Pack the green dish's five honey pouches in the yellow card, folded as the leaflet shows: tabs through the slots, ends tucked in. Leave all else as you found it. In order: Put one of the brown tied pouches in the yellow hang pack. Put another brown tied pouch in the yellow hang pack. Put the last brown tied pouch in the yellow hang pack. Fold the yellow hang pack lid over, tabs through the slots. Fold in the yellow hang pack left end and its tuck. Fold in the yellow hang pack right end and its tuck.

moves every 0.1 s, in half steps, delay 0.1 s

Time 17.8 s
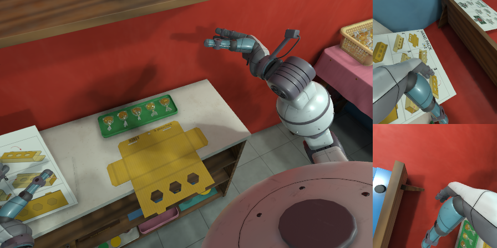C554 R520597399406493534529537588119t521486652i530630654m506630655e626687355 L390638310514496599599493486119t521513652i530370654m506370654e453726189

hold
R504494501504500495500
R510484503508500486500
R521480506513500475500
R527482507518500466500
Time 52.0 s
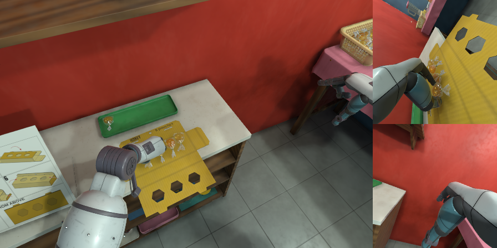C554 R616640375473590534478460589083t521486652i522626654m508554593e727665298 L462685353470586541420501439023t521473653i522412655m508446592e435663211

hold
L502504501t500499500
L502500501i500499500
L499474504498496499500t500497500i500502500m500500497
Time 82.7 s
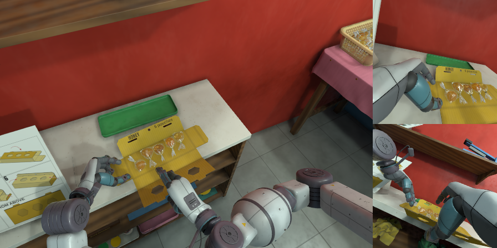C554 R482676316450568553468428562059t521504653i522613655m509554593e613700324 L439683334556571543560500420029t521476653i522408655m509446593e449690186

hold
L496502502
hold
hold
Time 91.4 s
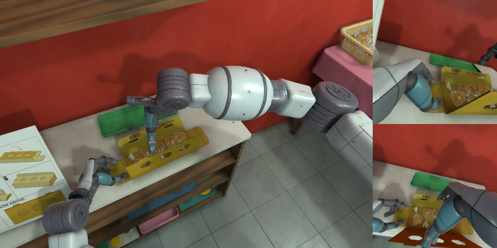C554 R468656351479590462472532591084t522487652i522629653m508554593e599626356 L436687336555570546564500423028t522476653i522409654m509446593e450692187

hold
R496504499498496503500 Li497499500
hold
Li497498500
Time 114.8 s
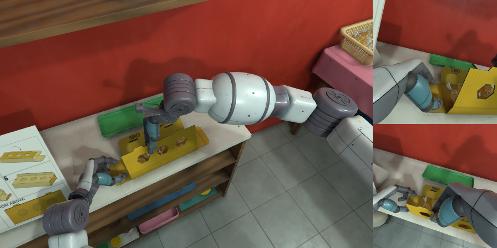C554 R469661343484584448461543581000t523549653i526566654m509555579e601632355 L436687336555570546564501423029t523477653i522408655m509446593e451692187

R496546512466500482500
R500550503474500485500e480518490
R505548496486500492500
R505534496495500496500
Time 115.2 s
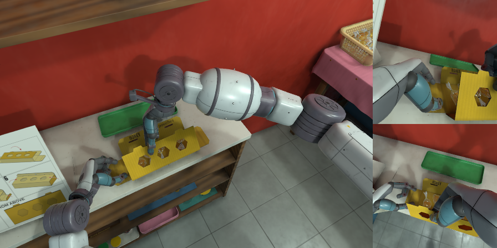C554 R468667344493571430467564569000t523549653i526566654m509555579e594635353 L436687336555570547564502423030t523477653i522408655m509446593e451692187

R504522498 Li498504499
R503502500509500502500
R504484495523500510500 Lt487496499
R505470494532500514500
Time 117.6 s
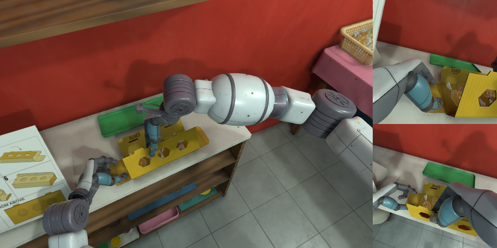C554 R470662342484584448461543581000t523547653i527567655m509555579e602633356 L436687336555570546564501423029t523476653i522408655m509446593e451692187

Rt500496500i500504500
Rt499491500i498510500m500499506
Rt499489500i497512500m500500507
Rt499489500i497512500m500500507
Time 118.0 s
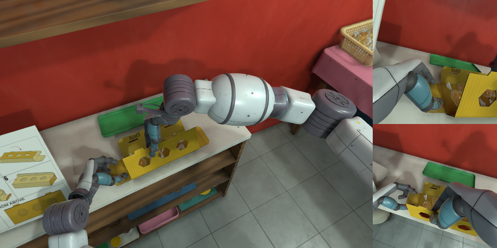C554 R470662342484584448461543581003t522541653i525574654m509554582e602633356 L436687336555570546564501423029t523477653i522408655m509446593e451692187

Rt500489500i498511500m500500508
Rt500489500i498511500
Rt500489500i498511500m500499504
Rt500489500i499511500m500500502
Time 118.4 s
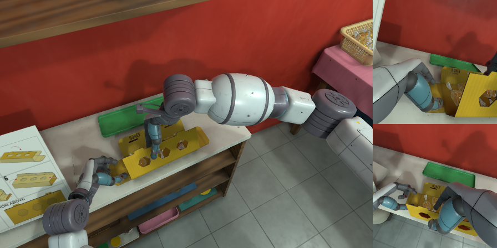C554 R470662342484584448461543581021t522529653i523588654m509554591e602633356 L436687336555570546564501423029t523477653i522408655m509446593e451692187

Rt500489500i500510500
Rt500489500i500510500 Li498505500
Rt500489500i500511500 Lt487496498
Rt500488500i500511500
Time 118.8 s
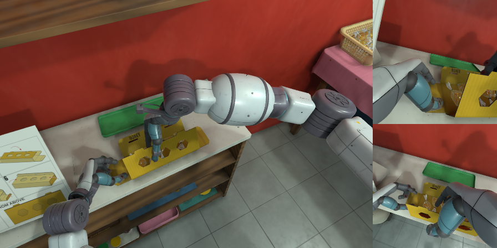C554 R470662342484584448461543581045t522514653i522603655m509554593e602633356 L436687336555570546564501423029t523477653i522408655m509446593e451692187

Rt500488500i500511500 Lt487496498
Rt500489500i500510500 Li498504499
Rt500489500i500510500
Rt500489500i500509500
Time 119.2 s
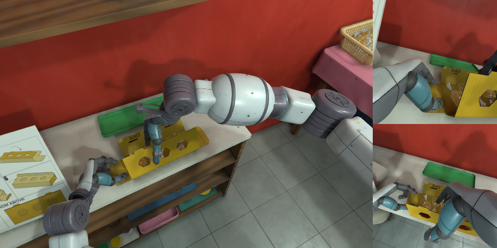C554 R470662342484584448461543581064t522500653i522616655m509554593e602633356 L436687336554570547564501423029t523477653i522408655m509446593e451692187

Rt500490499i500509498
Ri500507498
Rt500497499i500504499
hold
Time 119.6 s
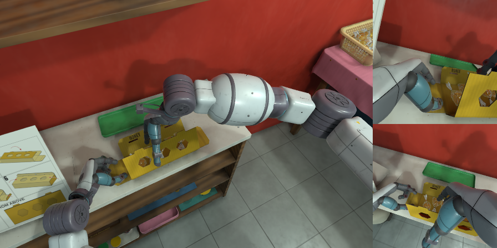C554 R470662342484584448461543581084t521487652i521629653m509554593e602633356 L436687336555570547564501423029t523477653i522408655m509446593e451692187

Li498504499
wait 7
R495506504
Lt487495499
hold
hold
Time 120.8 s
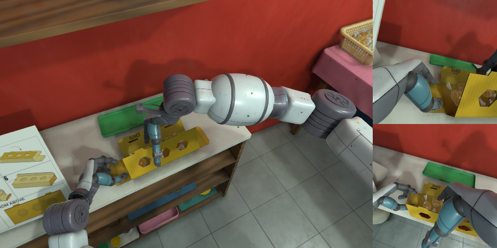C554 R470663342484584448461543581085t521486652i521629653m509554593e601633355 L436687336555570546564501423029t523476653i522408655m509446593e451692187

hold
R496508509515500504500 Lt487496498
R495510514530500507500
R494508515537500508500
R491506516537500508500
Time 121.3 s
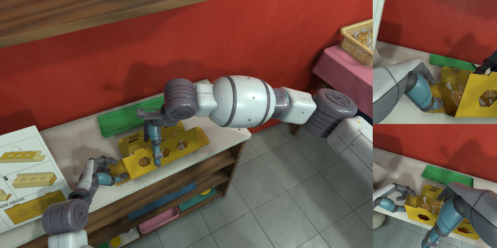C554 R469664344481589459459531586085t521486652i521629653m509554593e603632356 L436687336555570546564501423029t523476653i522408655m509446593e451692187

R491508516538498509500
R491510516537498511500e512490504
R490508513536498509500
R490506513536500509500
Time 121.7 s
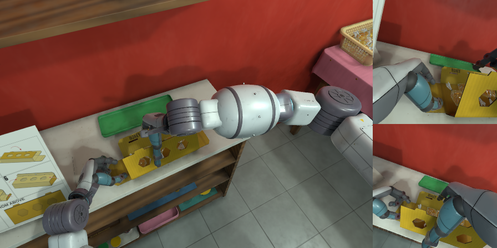C554 R468664347475595484457504590085t521486652i521629653m509554593e605630357 L436687336555570546564501423029t523476653i522408655m509446593e451692187

R490508513537500511500
R490510517534500508500
R488512526521510498500e478490496
R487514538508520489500
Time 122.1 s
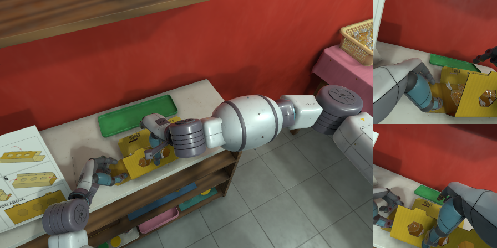C554 R466665350469595506458481588085t521486652i521629653m509554593e605630357 L436687336555570546564501423029t523476653i522408655m509446593e451692187

R486514545502526484500
R489518547500528483500
R492520544500530483500
R491522538500530483500
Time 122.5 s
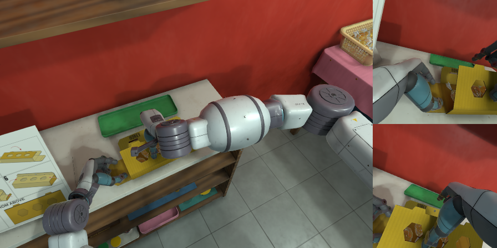C554 R465667360481597514473481594086t522486652i521629653m509554593e594627354 L436687336555570546564501423029t523476653i522408655m509446593e451692187

R494522531500528483500e444486481
R499522524502528481500t500501500
R502520521502528481500
R501520516499526484500 Li499504500
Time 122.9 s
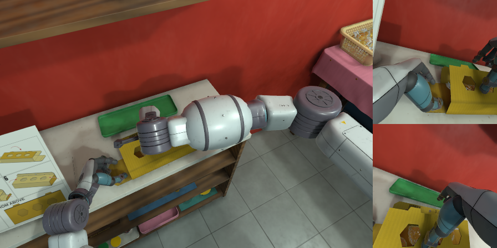C554 R466671365496599516491483598086t522486652i521629653m509554593e583625349 L436687336555570546564501423029t523476653i522408655m509446593e451692187

R498522513490516490500
R496524512478506496500
R499526512471500498500t500501500
R500526510470500500500
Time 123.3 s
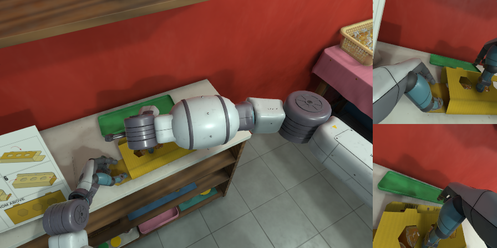C554 R466674367503600506500494600085t521486652i521629653m509554593e579628348 L436687336555570546564501423029t523476653i522408655m509446593e451692187

R498524509473502499500e503510500 Lt487496498
R500522507476506499500
R509516504484522501500t499501500
R520512500493538500500t500503500e494496498
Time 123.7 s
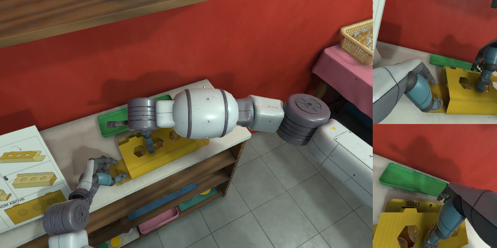C554 R467678367503599487503513599084t522487651i521629653m509554593e579630347 L436687336555570547564501423029t523477653i522408655m509446593e451692187

R522506497502542497500t500505501e493472500
R521500496509540494500e484460498
R516498495513536492500e482458494 Li498504499
R514498495514530491500t500502500e479460492
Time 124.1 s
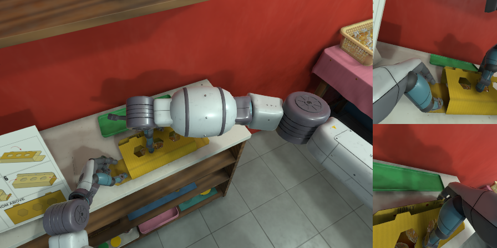C554 R472678366501599489532510594082t522490652i522630653m509554593e577624347 L436687336555570547564501423029t523477653i522408655m509446593e451692187

R507500498510518493500e483472492 Lt486496499
hold
Ri498499500
Rt501501501
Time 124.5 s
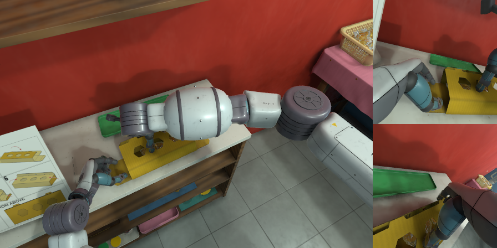C554 R474677366503600495542504591082t521490651i523630653m509554593e575620346 L436687336555570546564501423029t523476654i522408655m509446593e451692187

hold
Rt502502501
Ri498500500
hold
Lt487497498
Ri498499500
hold
Rt502501500
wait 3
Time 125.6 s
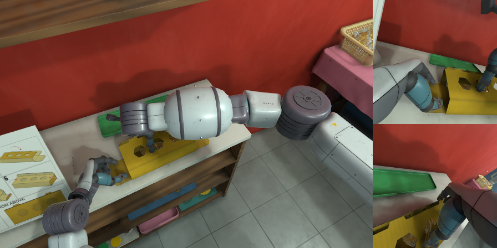C554 R474677366503600494542504591082t522490652i521629653m509554593e575620346 L436687336555570546564501423029t523476653i522408654m509446593e451692187

Rt503502501
hold
Li498504500
hold
Ri499500500
hold
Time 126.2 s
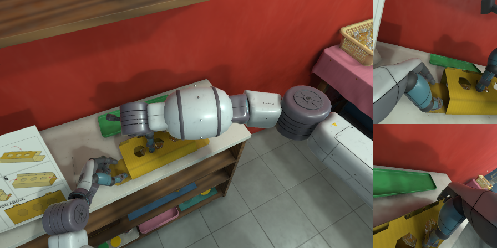C554 R474677366503600494541504591082t522490652i521629653m509554593e575620346 L436687336555570546564501423029t522477653i522408655m509446593e451692187

Rt502502500
hold
hold
Li498503499
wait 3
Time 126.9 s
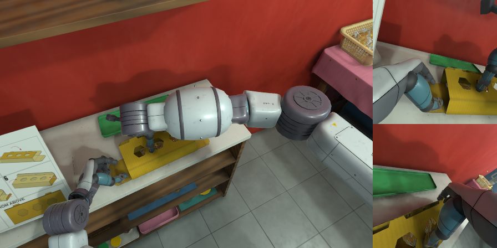C554 R474677366503600494541504591081t522490652i521630653m509554593e575620346 L436687336555570546564501423029t522476653i522408654m509446593e451692187

hold
R490506497501498498500e492492497
R483506492501494498500i499498500e491484496
R483506490501492498500t503500500e491478496
R489508492503492500500t502500500i500498501e500480500
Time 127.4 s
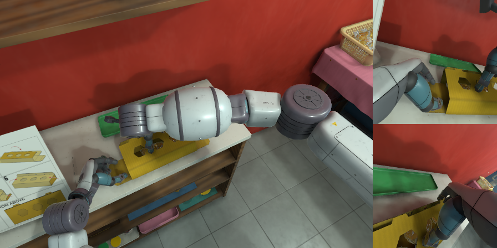C554 R472677364503600495539504592080t522492652i521630652m509554593e575619346 L436687336555570546564501423029t522476653i522408654m509446593e450692187

R495506494503492500500e503486502
R498506493503492500500
R496508492504492498500
R495508494504492498500t499500500i500497501
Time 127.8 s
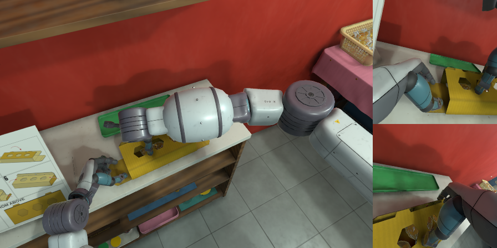C554 R472676362503600497532501595081t524491652i521631652m509554593e575615346 L436687336555570546564501423029t522476653i522408654m509446593e450692187

R495510496
R496510499501498498500 Li498503500
Rt498500500i500497501
hold
Rt498500500i500496501
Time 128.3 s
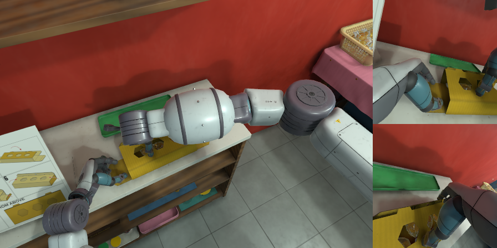C554 R472676362504600498530501595081t523491652i522630653m509554593e576615346 L436687336555570546564501423029t522476653i522408655m509446593e450692187

hold
Rt498501500
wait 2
Rt498501500
Ri500498500
Ri500497501
Ri500496501
Ri500494502 Lt488497499
Ri500493502
Ri500492502
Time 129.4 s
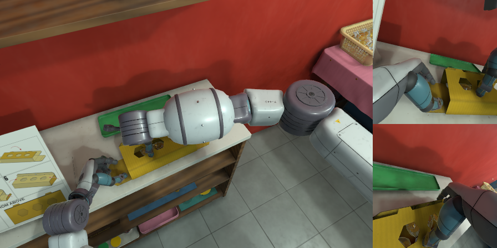C554 R472676362504600498530501595079t522491652i522627653m509554593e576615346 L436687336555570546564501423029t522476653i522408655m509446593e450692187

Rt498501500i500492502
Ri500492502
Ri499491502
hold
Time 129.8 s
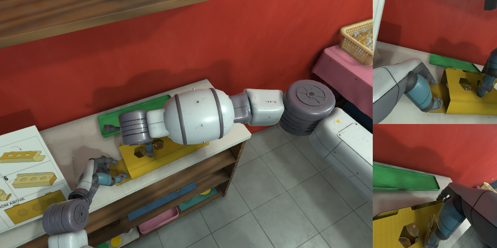C554 R472676362504600498530501595078t521490651i522624654m509554593e576615346 L436687336555570546564501423029t522476653i522408655m509446593e450692187

Ri499492502
Ri500491502
Rt500502500
hold
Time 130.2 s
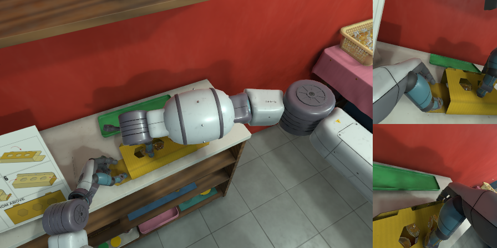C554 R472676362504600498530501595078t521490651i522622655m509554593e576615346 L436687336555570546564501423029t522476653i522408655m509446593e450692187

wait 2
Rt501502501
hold
Ri499492501
Rt502502500i499493501
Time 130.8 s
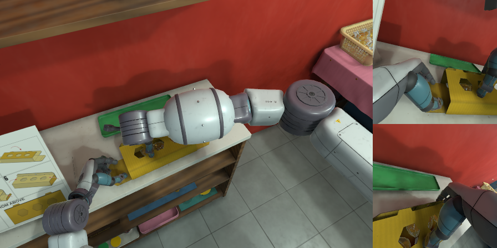C554 R472676362504600498530501595077t521489651i522620655m509554593e576615346 L436687336555570546563501423029t522476653i522408655m509446593e450692187

Rt502502500 Lt488498499i498502499
hold
hold
Rt503502500
hold
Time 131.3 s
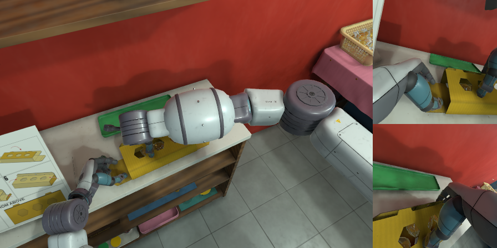C554 R472676362504600498529501596077t521489651i522619655m509554593e576615346 L436687336555570546563500423029t523476653i522408654m509446593e450692187

hold
Ri500493502 Li498503500
hold
Rt503502501
Rt503502501
Rt503502501i499494501
Rt504502500
Ri499496500
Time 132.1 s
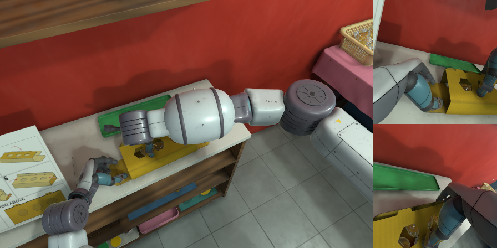C554 R472676362504600498529501596077t522490651i522620656m509554593e576615346 L436687336555570546563501423029t522476654i522408655m509446593e450692187

Lt489499498
Ri499497500
hold
hold
Ri499496501
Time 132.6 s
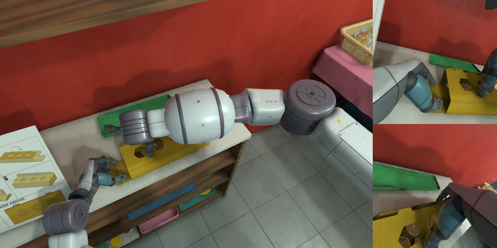C554 R472676362504600497529502596077t522490651i522620655m509554593e576615346 L436687336555570546564501423029t522477653i522408655m509446593e451692187

hold
Ri499495501
hold
Lt488497500
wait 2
Lt489498499
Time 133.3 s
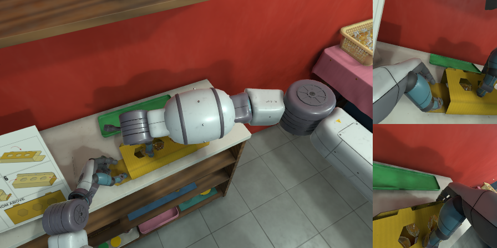C554 R472676362504600497529501596077t522490651i522620655m509554593e576615346 L436687336555570546563501423029t522476654i522408655m509446593e450692187

R497510500i499495501
R497510498504502498500
R499510494505500496500
R499512492
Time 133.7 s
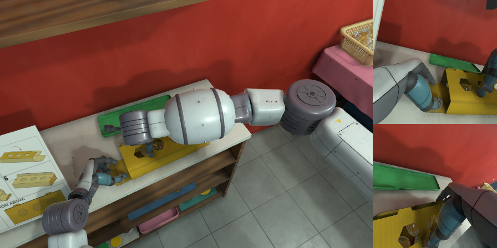C554 R472676361504600498529501596077t523490651i522620655m509554593e576615347 L436687336555570546563501423029t522476653i522408655m509446593e450692187

R498514493505500496500
R498514496
hold
Lt489499499
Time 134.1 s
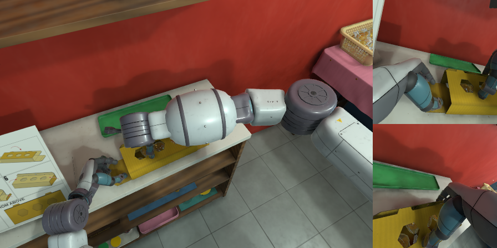C554 R473676360504600498528501596077t523490651i522620655m509554593e577615347 L436687336555570546563501423029t522476653i522408655m509446593e450692187

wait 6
Ri500496501
hold
hold
hold
hold
hold
Ri499497501
Ri499497500 Lt490500498
hold
Ri499497500
hold
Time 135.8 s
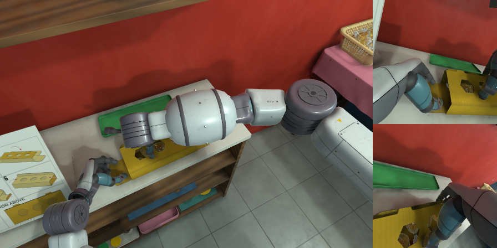C554 R473676360504600498528501596077t523490651i522620655m509554593e577615347 L436687336555570546564501423030t522477652i522408655m509446593e451692187

Lt489499500
hold
Lt489498500
Ri499497501
hold
Ri499496501
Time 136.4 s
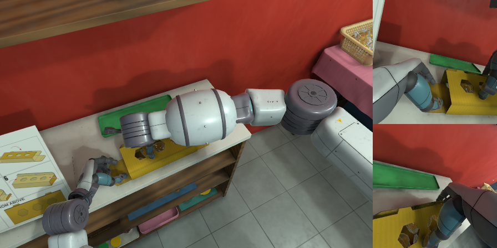C554 R473676360504600498528501596077t523490651i522621655m509554593e577615347 L436687336555570546563501423029t522476653i522408655m509446593e450692187

hold
Ri499496501 Lt490499499
Ri499497500
hold
Ri500498500
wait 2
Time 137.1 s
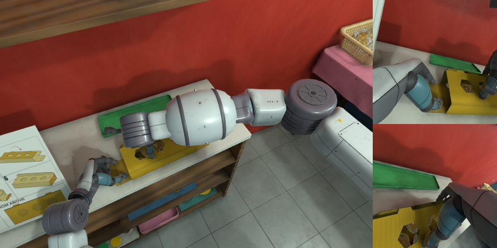C554 R473676360504600498528501596077t523490651i522621655m509554593e577615347 L436687336555570546563501423029t522476653i522408655m509446593e450692187

hold
Ri499498501
Ri499497501
hold
Ri499496500
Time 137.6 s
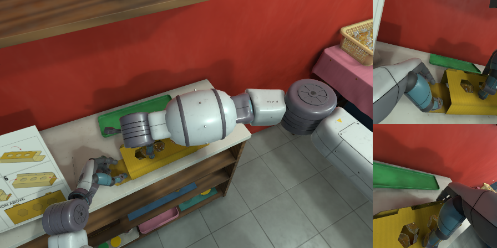C554 R473676360504600498528500596077t523490651i522621655m509554593e576615347 L436687336555570546563501423029t522476653i522408655m509446593e450692187

Ri499497500
Ri499498500 Li499502499
hold
hold
Ri499497501
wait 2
Lt490499500
Li498503501
